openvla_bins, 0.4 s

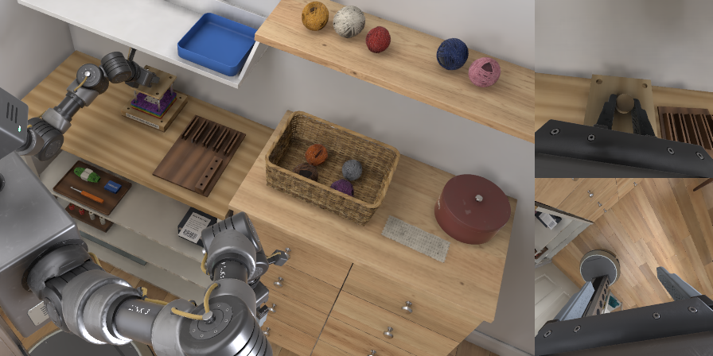R -60 269 1147, -9 60 79, 68 62 -39, 110. L -389 -339 1805, 30 -4 95, 85 46 -25, 26. Base. Camera 1415, 9 -60 -79

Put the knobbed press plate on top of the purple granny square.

128 128 128 128 128 128 255 127 134 136 128 128 128 1 128 128 128
